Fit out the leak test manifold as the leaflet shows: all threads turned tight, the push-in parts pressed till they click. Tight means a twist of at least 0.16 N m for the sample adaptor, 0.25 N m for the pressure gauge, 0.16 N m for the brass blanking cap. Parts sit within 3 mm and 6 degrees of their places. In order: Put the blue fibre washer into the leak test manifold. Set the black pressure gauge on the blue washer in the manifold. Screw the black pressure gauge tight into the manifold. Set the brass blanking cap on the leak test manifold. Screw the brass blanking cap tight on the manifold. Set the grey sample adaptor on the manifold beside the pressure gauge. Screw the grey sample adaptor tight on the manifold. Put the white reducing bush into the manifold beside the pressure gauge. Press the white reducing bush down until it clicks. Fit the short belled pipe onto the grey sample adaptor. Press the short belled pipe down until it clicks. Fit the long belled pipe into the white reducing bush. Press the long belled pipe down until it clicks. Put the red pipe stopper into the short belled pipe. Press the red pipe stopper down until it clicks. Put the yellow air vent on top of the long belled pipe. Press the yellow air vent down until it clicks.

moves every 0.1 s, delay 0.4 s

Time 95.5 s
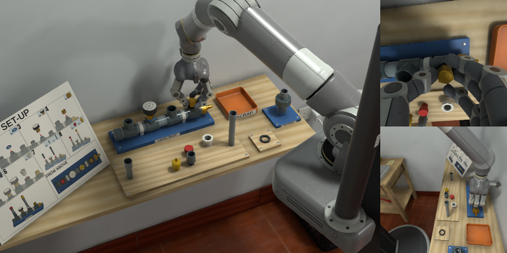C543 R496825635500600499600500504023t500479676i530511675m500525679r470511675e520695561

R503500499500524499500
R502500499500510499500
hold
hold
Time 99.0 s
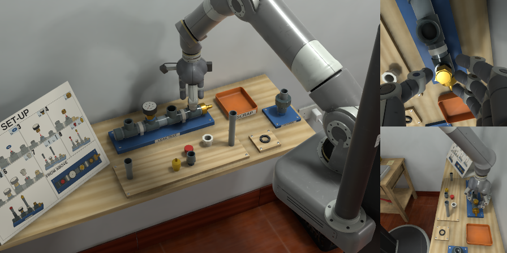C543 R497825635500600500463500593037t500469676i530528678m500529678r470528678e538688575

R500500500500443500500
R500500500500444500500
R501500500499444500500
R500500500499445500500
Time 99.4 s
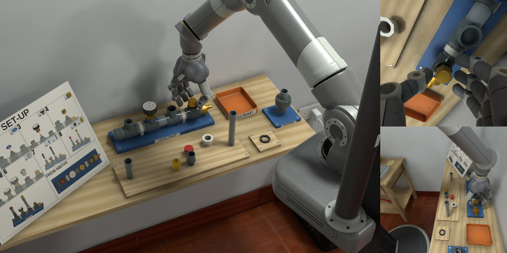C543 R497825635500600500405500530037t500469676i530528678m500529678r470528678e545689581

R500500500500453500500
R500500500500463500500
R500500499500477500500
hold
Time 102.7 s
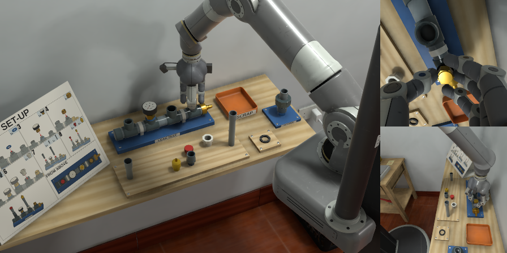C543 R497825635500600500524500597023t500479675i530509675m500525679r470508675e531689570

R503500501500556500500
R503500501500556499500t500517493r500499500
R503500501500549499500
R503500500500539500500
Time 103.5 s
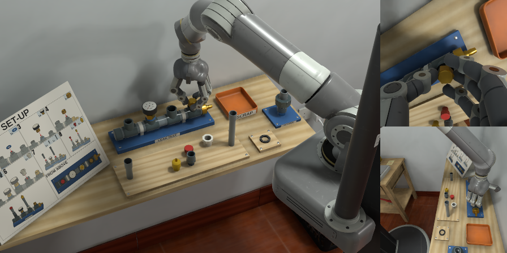C543 R496825635500600500594500466023t500479675i530509675m500525679r470509675e518697559

hold
R504499501500503500500t500525488i500495498m500477492r500495498
R504499501500507500500t500529486i500493497m500475491r500493497
R504500502500513500500t500530485i500493497m500474490r500493497
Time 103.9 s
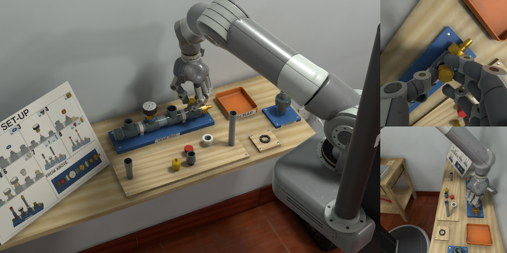C543 R496825635500600500591500458022t500479675i530509675m500525679r470509675e517698558

R505499501500518499500i500495498m500473490
R505499501500522499500t500528486
R506499501501525500500i500499500r500499500
R506499501501526500500
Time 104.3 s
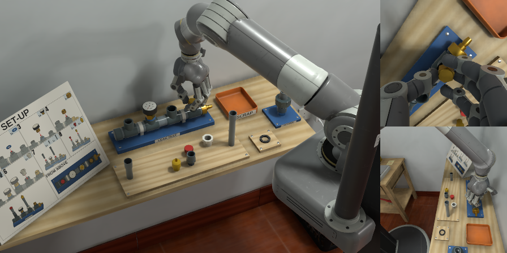C543 R496825635500600500584500446021t500481675i530503672m500526679r470502672e516698557

R506499500500526500500
R508499501500523499500m500472489
R508499501500518499500t500526487
R509499500500512500500m500473490r500501500
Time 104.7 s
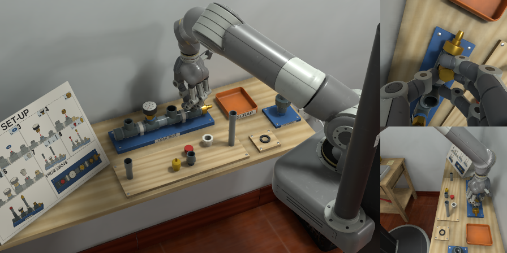C543 R495825635500600500564500423020t500482675i530501671m500525679r470501672e513701555

Rt500525488i500503502
Rt500527486m500478493r500501501
hold
R501499499500500500500
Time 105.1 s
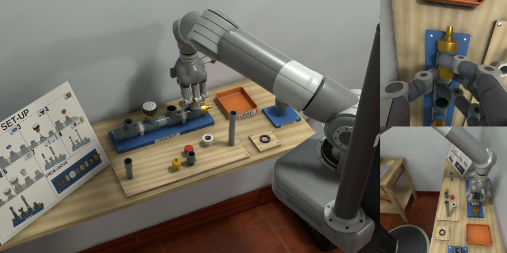C543 R495825635499600500543500410019t500482675i530499671m500525679r470501672e512703553

hold
R502499499t500525487
hold
R502499498
R500499500500500500500
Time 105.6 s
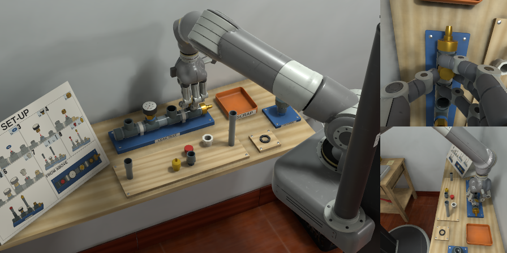C543 R495825636499600499543500410019t500483674i530500671m500526679r470502673e512704554

hold
hold
Ri500501501
R500500500500500500500
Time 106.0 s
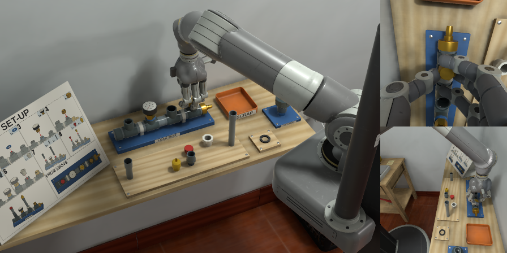C543 R495825636500600499543500410019t500483674i530500671m500526679r470502673e512704554

hold
hold
Rt500523488m500475491
R502499499t500516492i500501500m500482494
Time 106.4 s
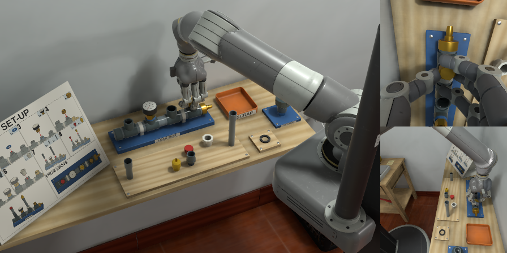C543 R495825636500600499544499410019t500484674i530501671m500527680r470502673e512704554

R506499498501502500500t500504498i500501500m500494499
R510499497502503500500t500499500m500501500r500501500
R510499498t500498500i500504501m500502500r500503500
Rt500499499i500506502m500504500r500504500
R506500500t500500499i500508502m500505500r500506501
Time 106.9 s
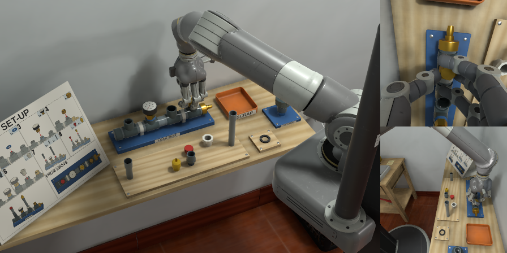C543 R495825636500600499544499410019t500484674i530499670m500527680r470502673e512704554

R504498499500500500500t500491499i500521505m500509499r500520504
R502488497502498501500t500490499i500522505m500504499r500521504
R501478491504496504500t500490499i500518504m500499499r500517503
R499473479508491507500t500495500i500511502m500496499r500509502
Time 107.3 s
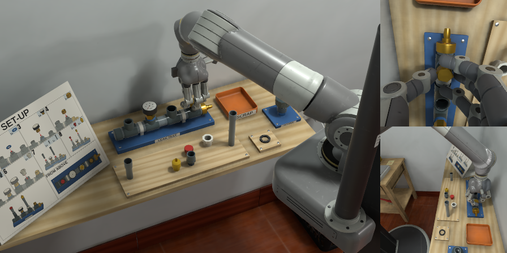C543 R497825635500600500542500409031t500476676i530504672m500530680r470506673e512703553

R500474467512486508500t500500501
R500481456512483506500i500503501m500498500r500503501
R500489450510481503500i500502501
R500497449507480499500m500499500
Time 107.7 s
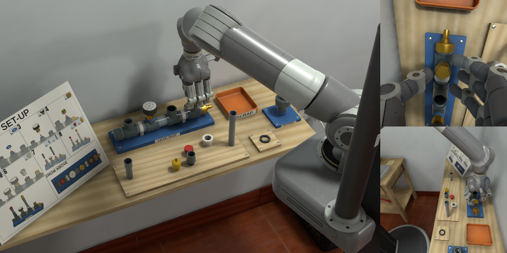C543 R497819633495600505546506411043t500467675i530525677m500533679r470526677e514691546

R499503449503481495500
R498508450499481491500
R497513452495481488500
R497518457490482486500
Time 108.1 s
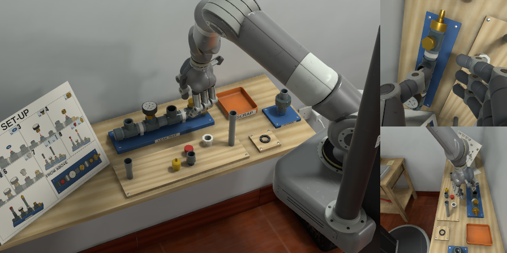C543 R497811610484597519570525433040t500468676i530530678m500531678r470530678e522671533

R497522464487484485500
R498523476489488488500
R499520488492492492500
R500511495495496496500
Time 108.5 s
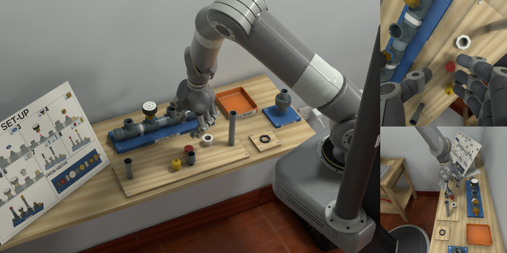C543 R496816591493599512587512452039t500468676i530530678m500531678r470530678e518672522

hold
R500500500
hold
R500502501
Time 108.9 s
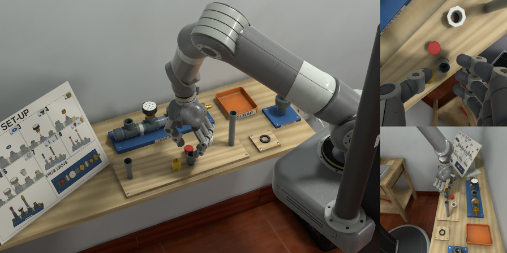C543 R496825582508600498594491468039t500468676i530530678m500531678r470530678e512681522

R500511501
R500520500
R500521500
R500515501
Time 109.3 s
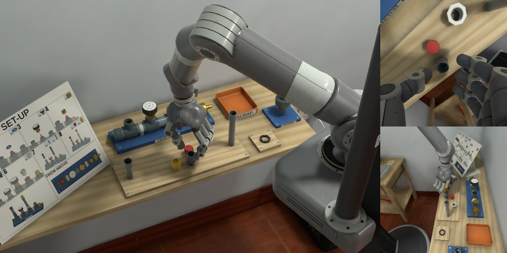C543 R496825581508600497594491468039t500468676i530530678m500531678r470530678e512681523

R501507500
R500502499
hold
R500500500
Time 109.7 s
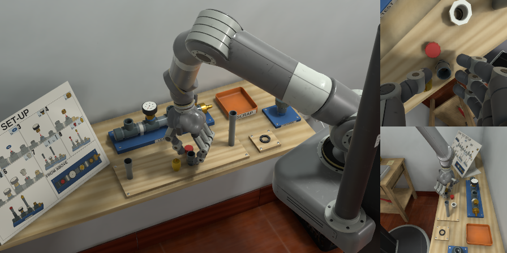C543 R495833582509600497594491467039t500468676i530530678m500531678r470530678e509687525

hold
hold
hold
R500499501
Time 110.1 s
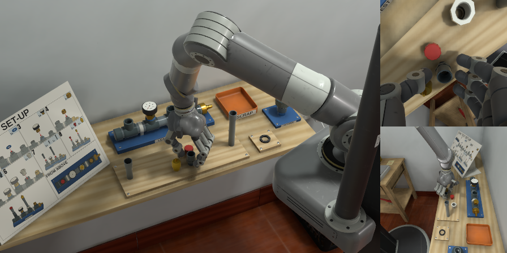C543 R495834582508600497594491467039t500468676i530530678m500531678r470530678e509687525

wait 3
Rt500509500i500491500m500491500r500492500
Rt500512500i500488500m500488500r500488500
Rt500503500i500499500m500499500r500499500
Rt500507498i500497499m500496499r500497499
Rt500511496i500495498m500494497r500496498
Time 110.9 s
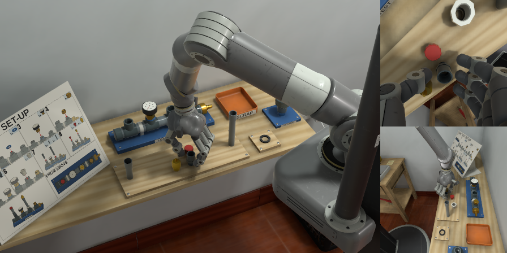C543 R495833582508600497594491467031t500472676i530526678m500526678r470526678e509687525

Rt500514495i500492498m500491498r500492498
R501495500t500511496
R501486500m500489497
R500479500i500498500m500486496r500498500
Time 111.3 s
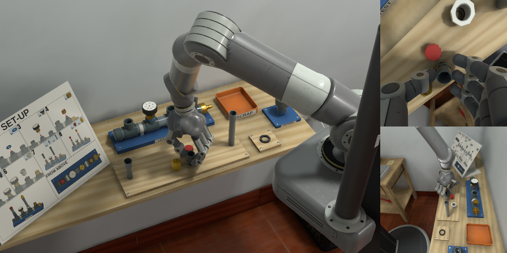C543 R495833582508600497594491467023t500477675i530521677m500524678r470521677e509687525

R500477499r500498500
R500482500t500508498i500498500
R500492500
hold
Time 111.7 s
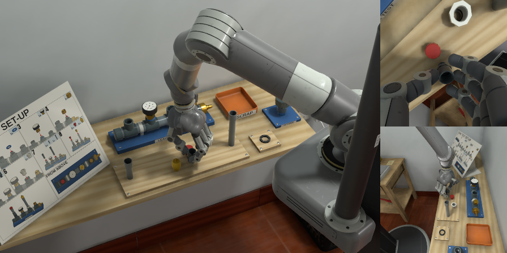C543 R496828582508600497594491468022t500481674i530515676m500526679r470516676e511683524

Rt500509497m500485496r500499500
hold
R499496501499494500500
R497489503498483501500
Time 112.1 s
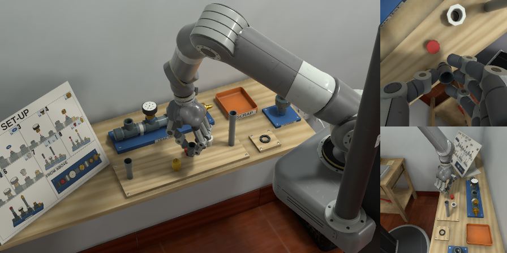C543 R496824582508600497594491467022t500480675i530514676m500526679r470514676e512680522

R493484506497471503500
R488483508496459504500
R483484511496452504500
R480486513497449504500
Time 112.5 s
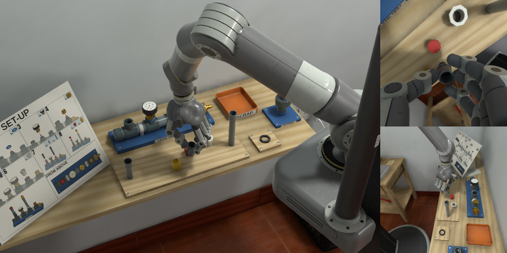C543 R495821582508600497597491479022t500480675i530514676m500526679r470514676e514679524

R479487514497448505500
R478489514497448505500
R478490515497448505500
R477491515498448505500
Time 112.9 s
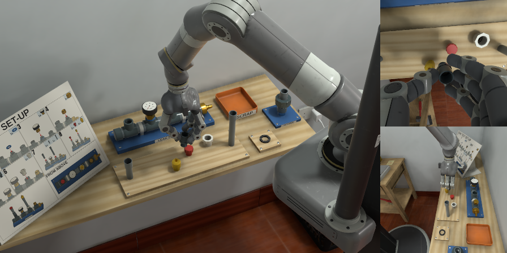C543 R488815587505600496588498547022t500480675i530514676m500526679r470514676e521673533

R477492515498448506500
R478494515498448506500i500499500m500484495
R478495515499448506500
R477495514500448506500
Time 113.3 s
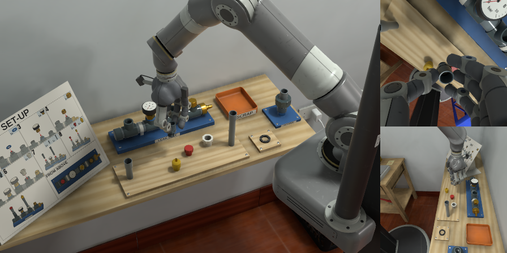C543 R476809594501600494517506598022t500480675i530514676m500526679r470514676e525673544

R477495514501448507500
R478497515501448507500t500508498
R478498515501449507500
R478499514501450507500
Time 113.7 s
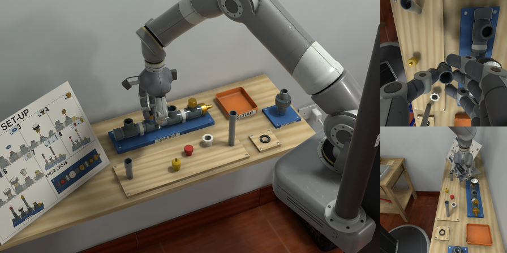C543 R466807600498600492440505580022t500480675i530513676m500526679r470514676e529677555

R479500513502450507500t500508497i500501500m500486495
R480502513503450507500t500507498m500487496r500501500
R481504513503451507500t500506498i500502500m500488496
R483507512503452507500
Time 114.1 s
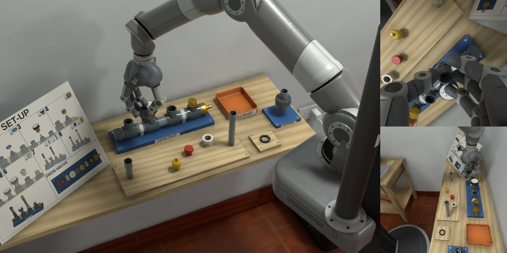C543 R457806606494599491403497524022t500480676i530513676m500525679r470514676e531685565

R486510509503457507500t500506498m500487496r500501501
R491511506503467506500
R495509503503478504500
R498505501502490502500
